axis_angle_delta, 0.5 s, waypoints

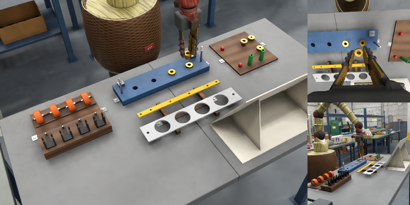R 505 -53 131, 0 1 -100, 25 97 1, 30. Camera 1237 -832 992, -53 43 -73, 67 74 -5

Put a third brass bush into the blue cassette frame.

position: -4.0 -10.7 -3.2; rotation: -0.98 0.17 0.08 0.6; gripper: 2.0
